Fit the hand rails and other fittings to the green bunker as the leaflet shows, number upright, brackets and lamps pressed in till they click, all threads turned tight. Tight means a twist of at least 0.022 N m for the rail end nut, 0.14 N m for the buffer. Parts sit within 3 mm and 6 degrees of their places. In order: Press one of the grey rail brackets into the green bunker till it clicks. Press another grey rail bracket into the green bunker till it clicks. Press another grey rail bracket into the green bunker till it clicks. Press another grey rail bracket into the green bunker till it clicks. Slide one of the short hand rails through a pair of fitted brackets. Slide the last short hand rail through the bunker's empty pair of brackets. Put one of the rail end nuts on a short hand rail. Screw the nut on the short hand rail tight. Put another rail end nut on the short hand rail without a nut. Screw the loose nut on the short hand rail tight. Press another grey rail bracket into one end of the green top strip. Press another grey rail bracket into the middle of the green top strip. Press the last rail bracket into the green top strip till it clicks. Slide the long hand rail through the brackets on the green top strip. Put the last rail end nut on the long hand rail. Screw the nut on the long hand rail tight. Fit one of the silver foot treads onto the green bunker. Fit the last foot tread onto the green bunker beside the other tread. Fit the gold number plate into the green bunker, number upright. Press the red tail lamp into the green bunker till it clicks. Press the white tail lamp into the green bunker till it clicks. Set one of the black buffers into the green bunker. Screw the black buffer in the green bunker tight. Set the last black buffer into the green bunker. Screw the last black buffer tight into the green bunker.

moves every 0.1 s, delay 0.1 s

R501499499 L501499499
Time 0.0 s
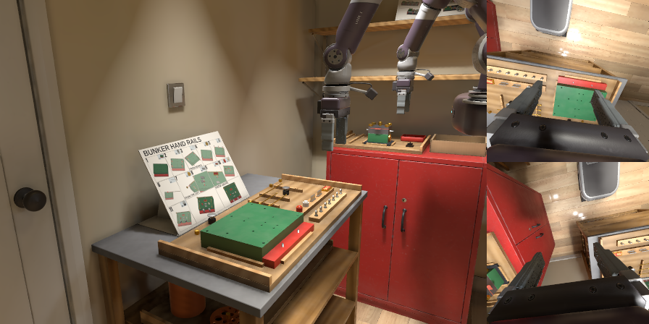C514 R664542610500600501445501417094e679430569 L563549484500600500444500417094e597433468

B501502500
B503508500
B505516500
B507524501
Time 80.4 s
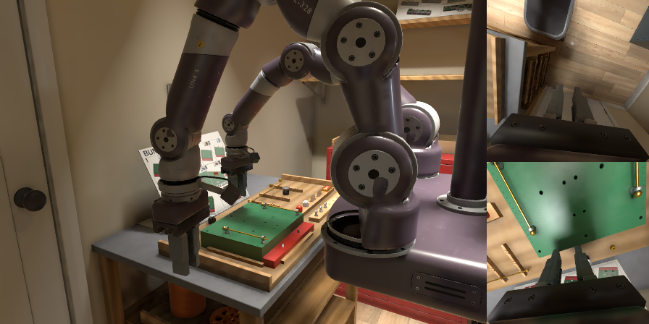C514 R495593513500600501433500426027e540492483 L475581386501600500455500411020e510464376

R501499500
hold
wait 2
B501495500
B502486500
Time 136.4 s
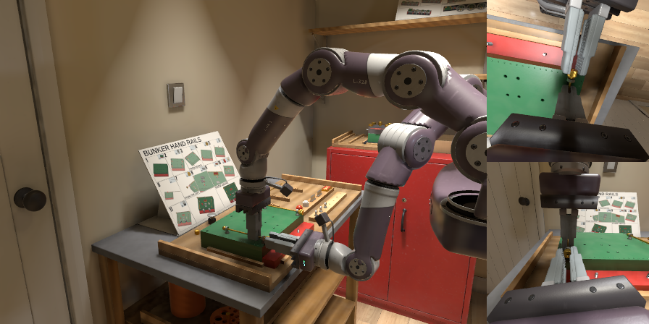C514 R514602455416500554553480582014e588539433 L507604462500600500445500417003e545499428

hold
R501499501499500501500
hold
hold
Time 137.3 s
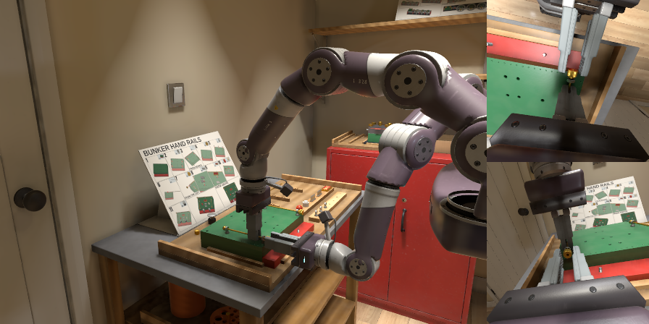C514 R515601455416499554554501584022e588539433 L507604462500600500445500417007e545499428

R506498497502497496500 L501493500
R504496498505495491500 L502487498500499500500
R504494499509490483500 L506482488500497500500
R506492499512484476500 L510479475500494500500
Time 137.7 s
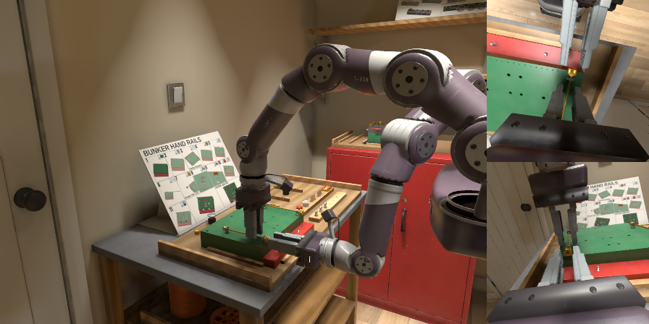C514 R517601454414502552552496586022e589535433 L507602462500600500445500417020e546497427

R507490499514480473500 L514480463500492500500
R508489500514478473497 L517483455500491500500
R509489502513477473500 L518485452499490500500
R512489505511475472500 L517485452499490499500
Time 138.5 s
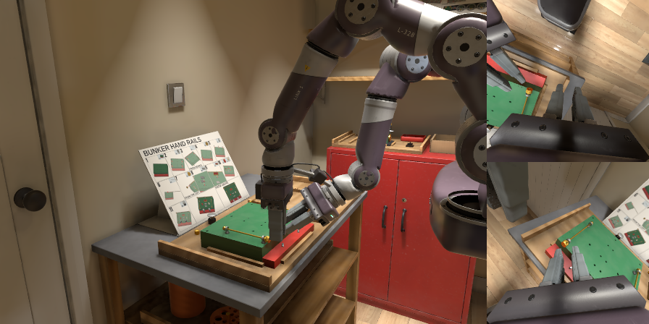C514 R524593456418557507473451583019e595492456 L519588429500600500466500406020e556473406

R520491516500498474500 L511490469499494499500
R511495510500501485500 L506496485499497500500
R506498507499501491500 L503498493499498500500
R505498506499502492500 L503497494
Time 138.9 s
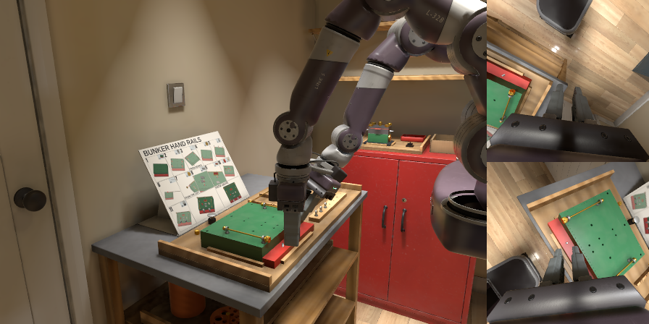C514 R533589464449586501446467577019e599481462 L525583413500600500477500403020e560468398

R505496506499502493500 L504497493500499500500
R506497506499501493500 L504497493500499500500
R508499506500501493500 L504497494500499500500
R508499506500502493500 L503497494500499500500
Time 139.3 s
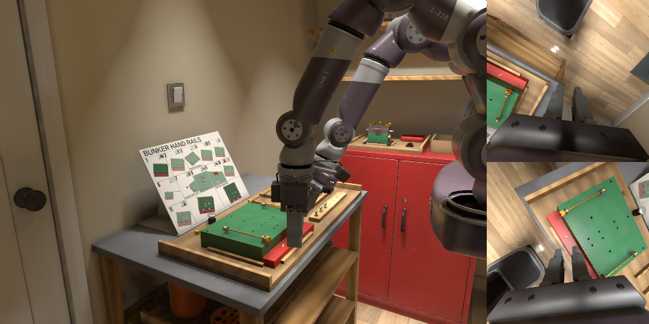C514 R535589466459591502445473579019e598479463 L526582411500600500478500402020e562467396

R507498505499502493500 L503498494500498500500
R507498504499501493500 L503498494
R514497511498503486500 L504497493499499500500
R527496523497506474500 L504496491499498500500
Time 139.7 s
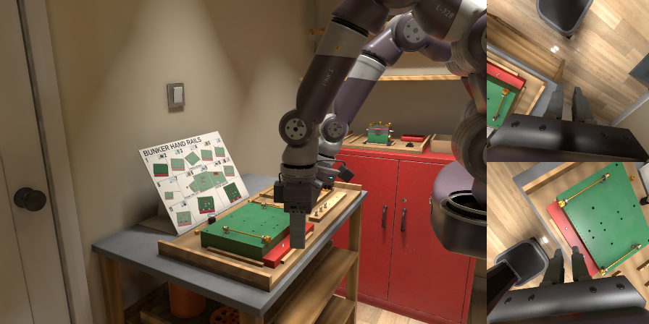C514 R538588468468595502444479580019e598478464 L527582408500600500480501402020e563466395

R535494531497503474500 L504497493
R538495534499494486500 L502498497
R539497534500487496500
R540497534500486499500
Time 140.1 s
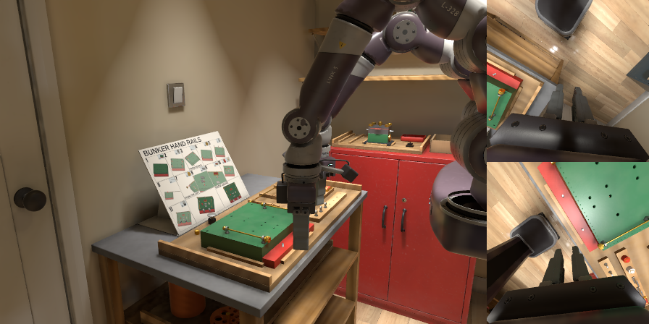C514 R550587481499600500441499581019e597478471 L527581405500600500482500402020e564465393

R540498535500488500500
R539499535501490500500
R538500535501492499500
R538501535501494499500
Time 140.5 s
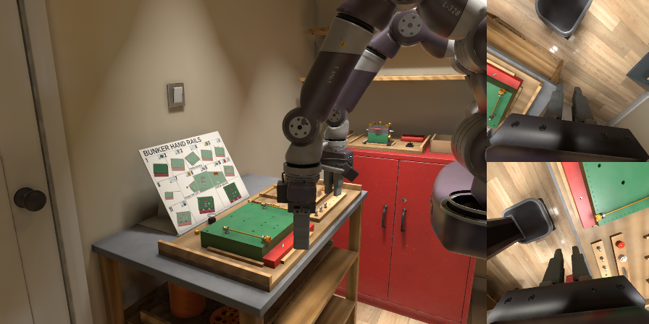C514 R567586496499600500428499569019e606473480 L528581405500600500482500402020e564465393

R539502535501495500500
R539502535501496500500
R539502535501497500500
R539503534501497499500
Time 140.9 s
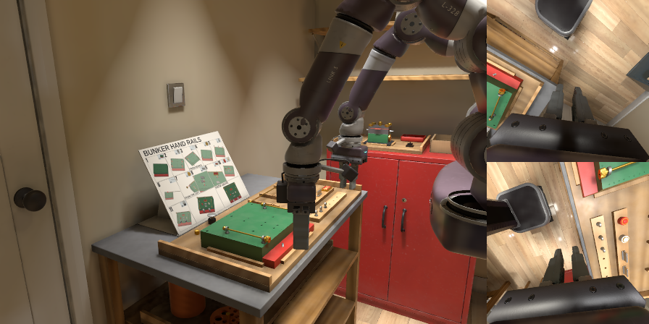C514 R580587510499600500423499564019e614472489 L528581405500600500482500402020e564465393

R538503535501498499500
R538504535501498499500
R538504535 L501499499
R538505535501498500500
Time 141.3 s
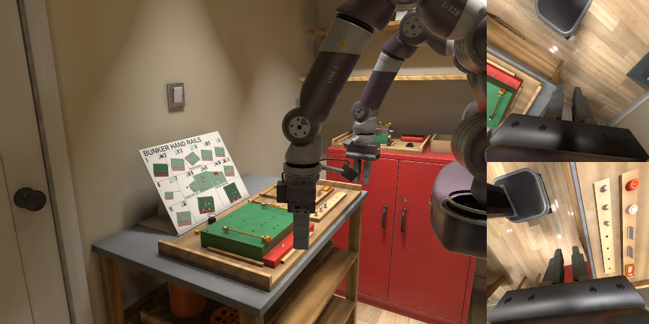C514 R598589527499600500420500561019e622473498 L528581405500600500482500402020e564465393

R538505535501498500500
R538506535501498499500
R537506534501497499500
R536506533501497500500
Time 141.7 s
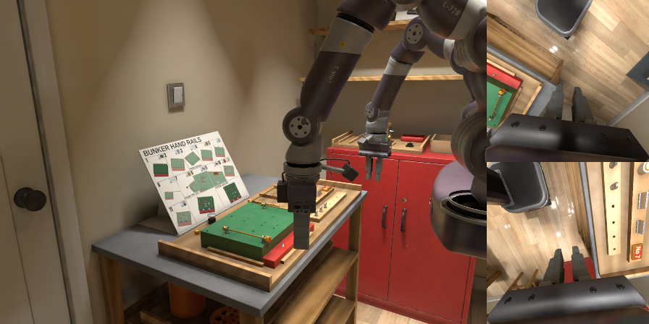C514 R613591543499600500419500558019e630476508 L528581405500600500482500402020e564465393

R530505528501497500500
R521504519
R512502510502499499500
R505500503
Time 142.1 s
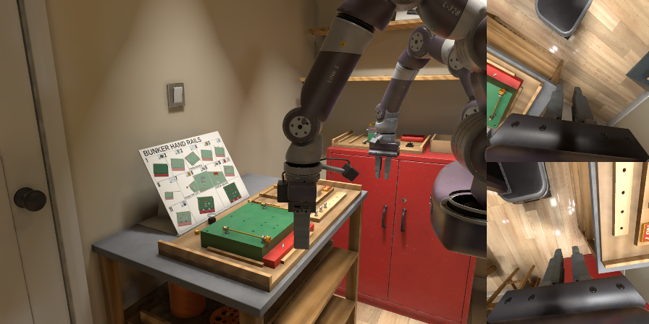C514 R625593554499600500417499555019e637480515 L528581405500600500482500402020e564465393

hold
hold
R501499500500500500500
hold
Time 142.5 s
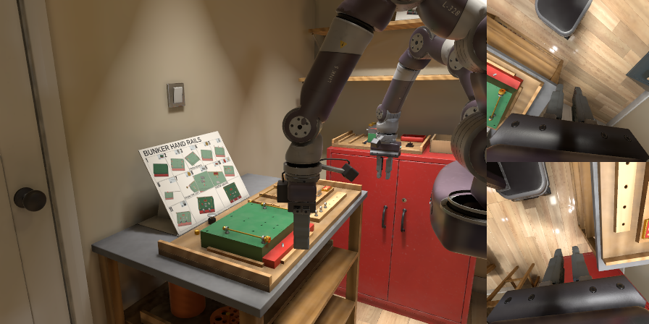C514 R627594556500600501416499555019e637481515 L528581405500600500482500402020e564465393

hold
R500499499
hold
R499499498 L500500498
hold
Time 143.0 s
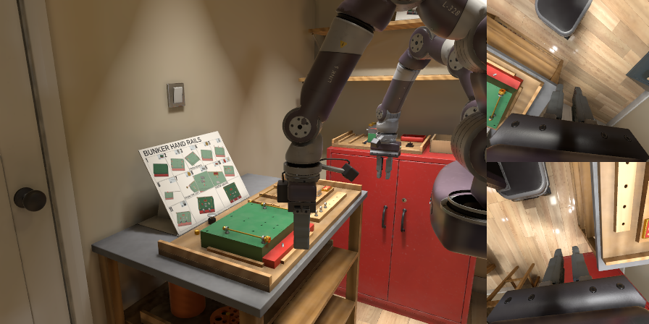C514 R627594556500600501416500555019e637481516 L528581405500600499482500402020e564465393

R500499498 L500500498
hold
hold
hold
B505505500
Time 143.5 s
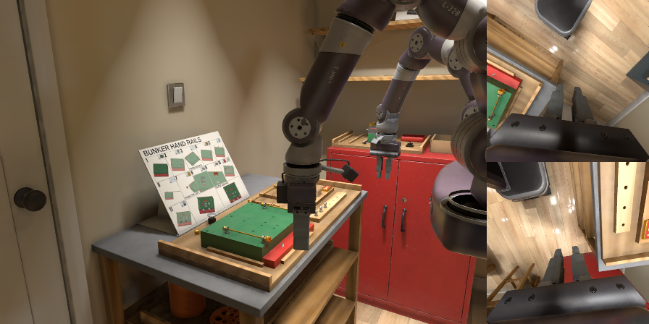C514 R626594556500600501416500555019e637481515 L528581405500600500482500402020e564465393

L500499499 B513515500
B522526500
B529534501
B535541501
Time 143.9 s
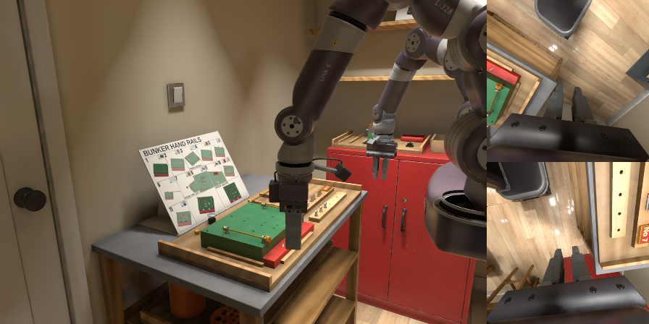C514 R620594554499600500416499555019e629481513 L522580403500600499482499402020e556465391

B539545501
B541547500
B540545501
B537542501
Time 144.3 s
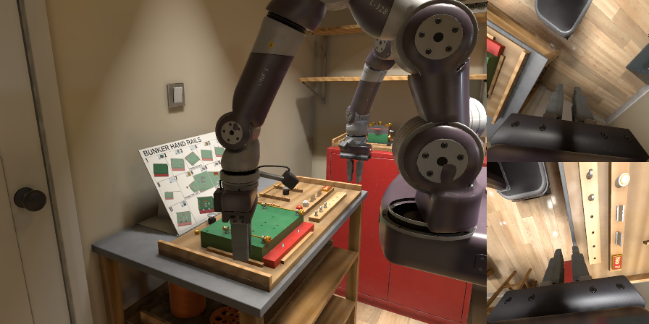C514 R598594548500600501416500555019e605481507 L499581397500600500482500402020e532465384

B531536501
B524528500
B516518500
B507508500
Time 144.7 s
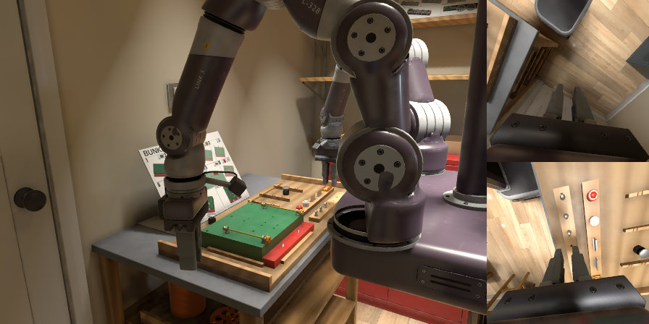C514 R573594541500600501416500554019e585481501 L475581390501600500483500402020e512465378

hold
R503500501
hold
hold
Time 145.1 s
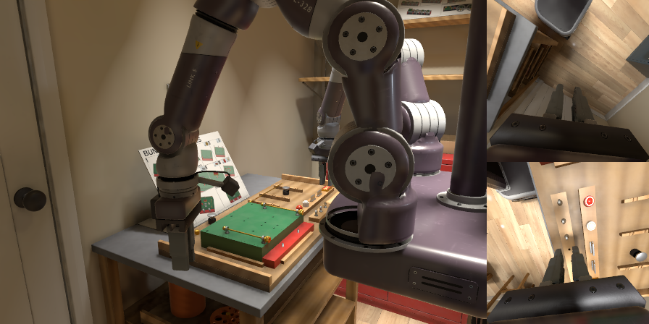C514 R572594541500600501416499555019e582481500 L474580389500600500483500402020e509465378

hold
hold
hold
hold
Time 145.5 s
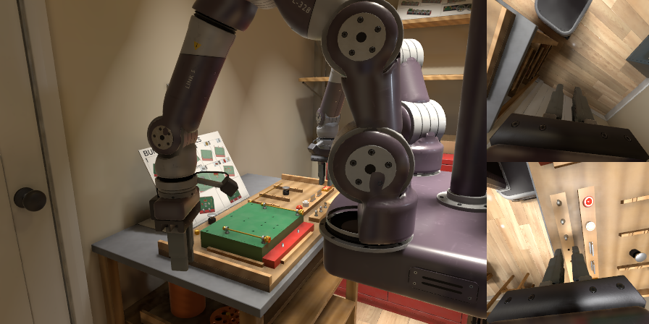C514 R571594541500600501416500554019e582481500 L473581389500600500483500402020e509465378

R502508499
R502517498
R502524497
R503526497
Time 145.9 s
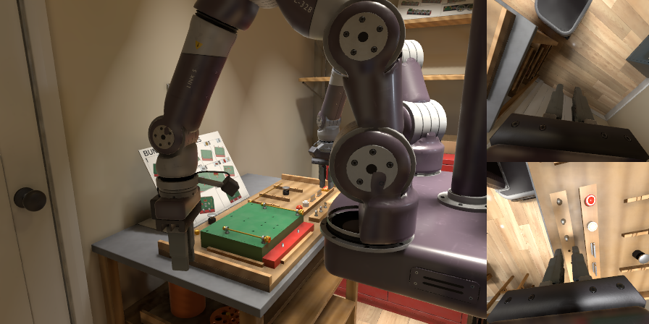C514 R572598541500600501416500554019e582483502 L473581389500600500483500402020e509465378

R503519498
R501509499
R500503498
R500501498
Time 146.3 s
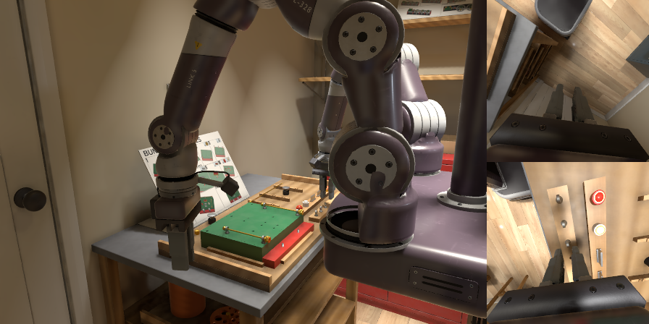C514 R572606540500600500416500555019e581489506 L473581390500600499483500402020e509465378

hold
hold
R501499499
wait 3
R499504499
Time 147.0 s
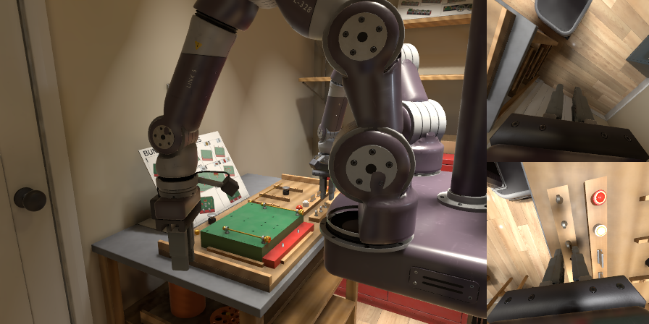C514 R572607540500600501416499554019e581489506 L473581389500600500483500402020e509465378

R498508499
R499511499
R500511499
R500507499
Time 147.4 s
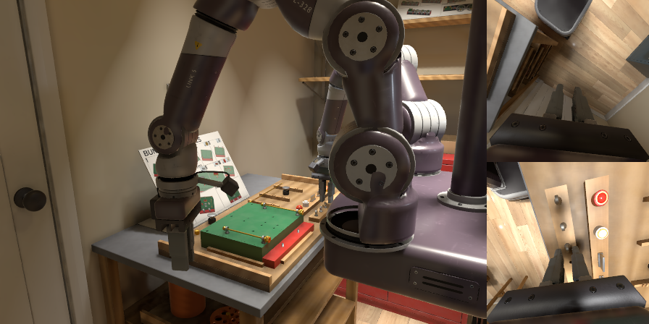C514 R572610540500600500416500554019e580492507 L473581389500600500483500402020e509465378

R500503499501500500481
hold
R501499499
hold
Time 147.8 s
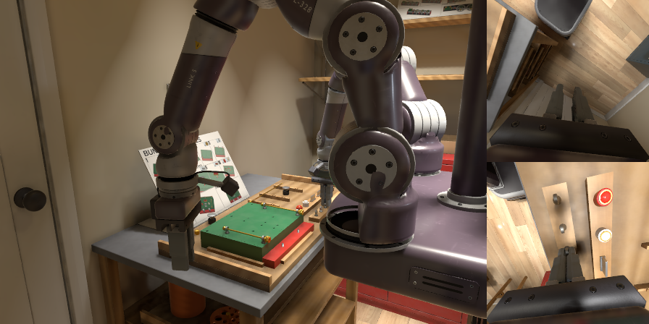C514 R572612540500600501416499554004e580494508 L473581389500600500483500402020e509465378

hold
R501496499
R501492499
R501486499
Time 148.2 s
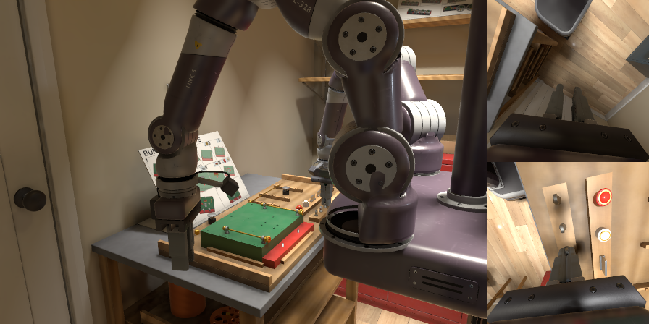C514 R572612540500600501416499554005e580493508 L473581390500600499483500402020e509465378

R499481499
R490479498500495500500
R479480497500489500500
R465486495499483500500
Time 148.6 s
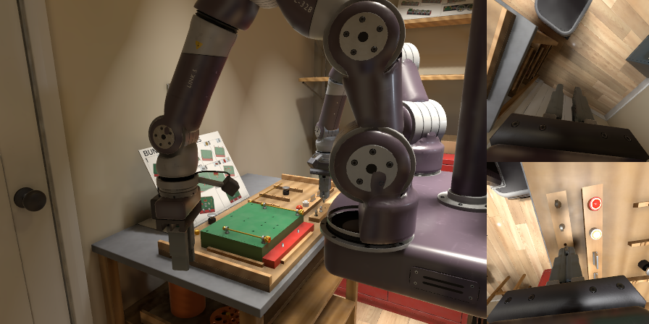C514 R570605540500600502415499552005e580488505 L473581389500600499483500402020e509465378

R453492494499478500500
R448494493500476501500
R448494492500476501500
R449494492500476501500
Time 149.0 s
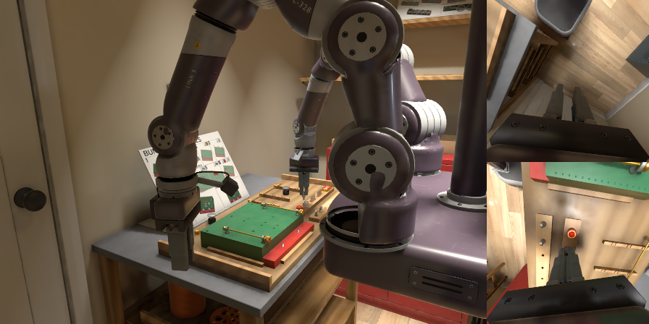C514 R549600537500600501402500520005e569487500 L473581390500600499483499402020e509465378

R449495493500475501500
R448495494500475501500
R448496494500476501500
R448498493500476501500
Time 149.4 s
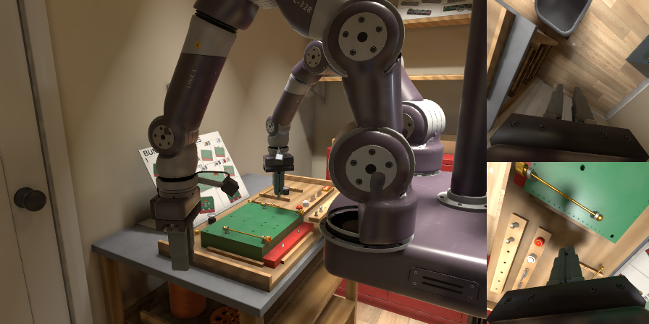C514 R526598533500600501401500483005e557489496 L473581389500600499483500402020e509465378

R451499493500477501500
R462500495500482501500
R475501497500487501500
R487500498
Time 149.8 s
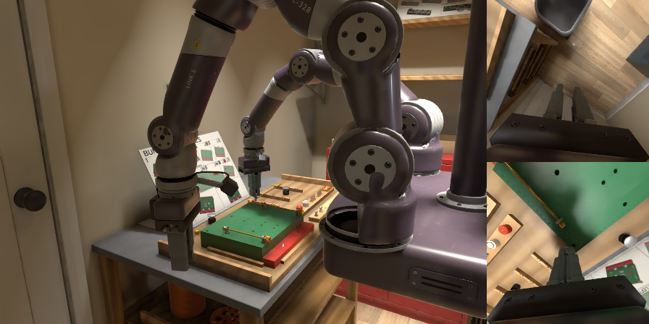C514 R507598530500600501411500455005e547496493 L473581389500600500483500402020e509465378

hold
hold
hold
hold
hold
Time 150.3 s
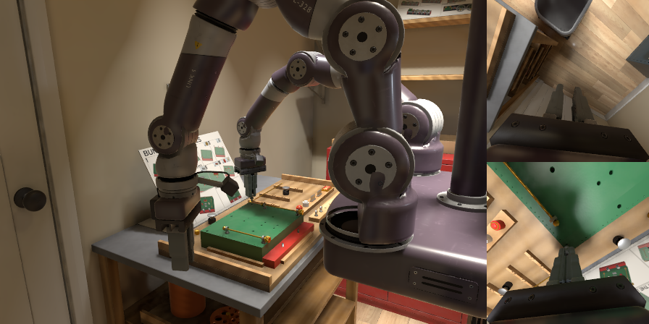C514 R505598530499600501412500452005e545497493 L473581389500600500483500402020e509465378

R501499500
R502499501
hold
hold
hold
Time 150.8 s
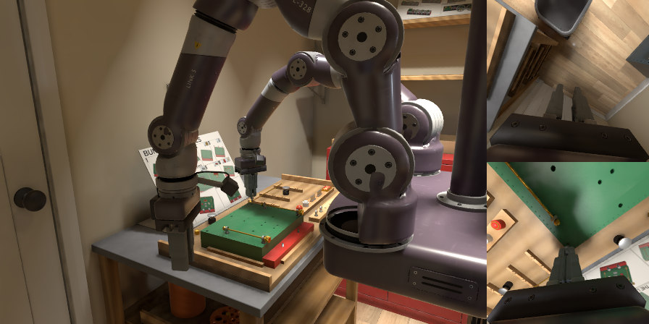C514 R506598530499600501412500452005e545497493 L473581389500600500483500402020e509465378

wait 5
R500502498500499500500
R500505498
R500506499500496500500
R500505499500493500500
R500503499500488500500
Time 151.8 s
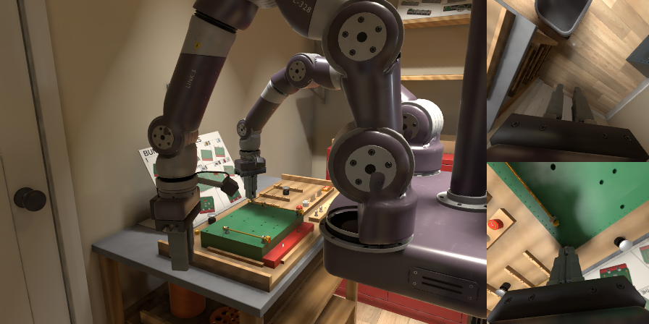C514 R505600530499600501414500449005e545498494 L473581389500600500483500402020e509465378

R500502499500484500500
R500502498501482500500
R500501498501481500500
R500500499500481500500
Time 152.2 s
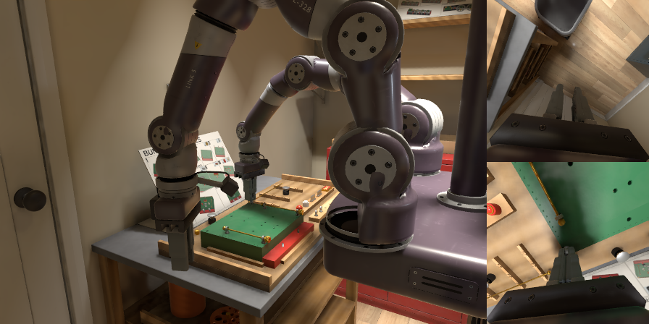C514 R505602530499600501427500432005e544500493 L473581389500600500483500402020e509465378

R501500499499482500500
R501500499500489500500
hold
hold
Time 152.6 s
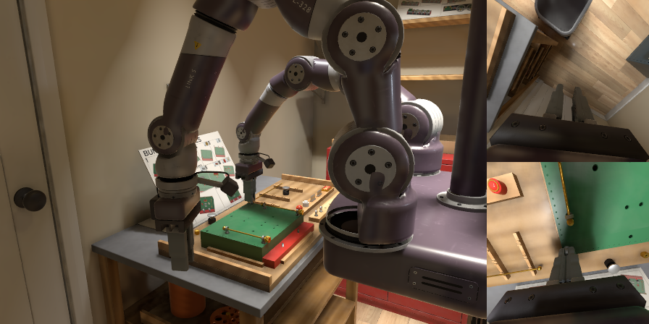C514 R505602529499600501445500416005e544500493 L473581389500600500483500402020e509465378

hold
R501501500
R501504500
R501508500
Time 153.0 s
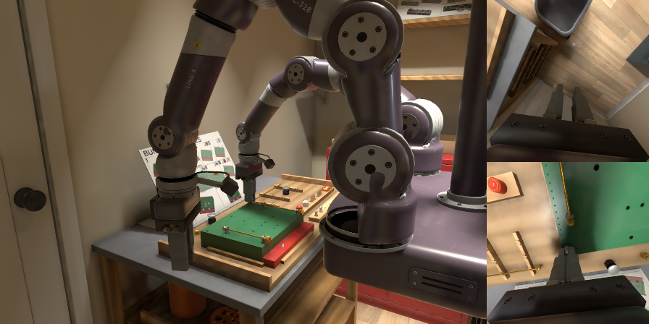C514 R505603529499600501445500416005e544500493 L473581389500600500483500402020e509465378

R501512499
R501513499
R502512500
R502506500
